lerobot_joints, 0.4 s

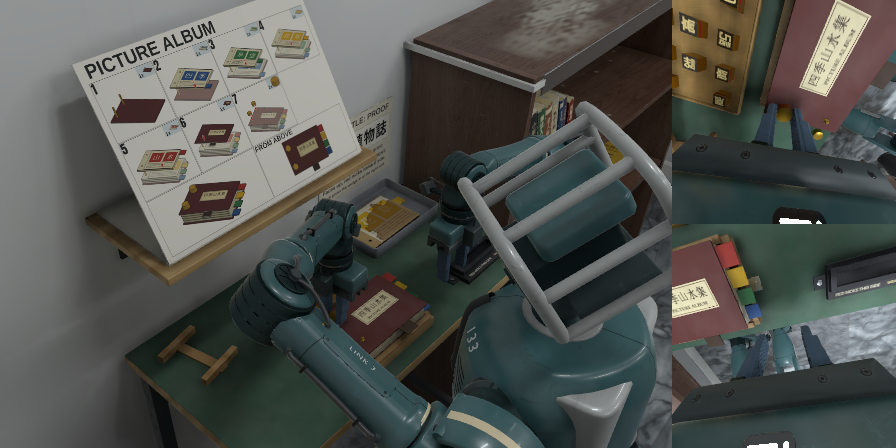R joints 98 70 -76 140 -71 102 -98, 277 -243 112, -1 0 -100, -17 -99 1, 46. L joints 119 3 -113 89 121 -72 161, 413 -47 81, -1 1 -100, -100 7 1, 21. Torso joints 255. Base. Camera -75 708 970, 43 -67 -61, -84 -54 0
{"right_j1.pos": 98.2, "right_j2.pos": 70.2, "right_j3.pos": -75.8, "right_j4.pos": 139.9, "right_j5.pos": -70.5, "right_j6.pos": 102.1, "right_j7.pos": -98.0, "right_grip.pos": 42, "left_j1.pos": 118.9, "left_j2.pos": 2.7, "left_j3.pos": -112.9, "left_j4.pos": 89.4, "left_j5.pos": 121.0, "left_j6.pos": -72.3, "left_j7.pos": 161.2, "left_grip.pos": 19, "t1.pos": 255.3, "forward.pos": 0.0, "left.pos": 0.0, "turn_left.pos": 0.0}

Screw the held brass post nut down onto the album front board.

{"right_j1.pos": 98.1, "right_j2.pos": 70.3, "right_j3.pos": -75.8, "right_j4.pos": 140.0, "right_j5.pos": -70.6, "right_j6.pos": 102.0, "right_j7.pos": -98.0, "right_grip.pos": 42, "left_j1.pos": 118.7, "left_j2.pos": 2.5, "left_j3.pos": -113.6, "left_j4.pos": 89.5, "left_j5.pos": 120.9, "left_j6.pos": -71.5, "left_j7.pos": 161.2, "left_grip.pos": 0, "t1.pos": 255.7, "forward.pos": 0.0, "left.pos": 0.1, "turn_left.pos": 0.0}
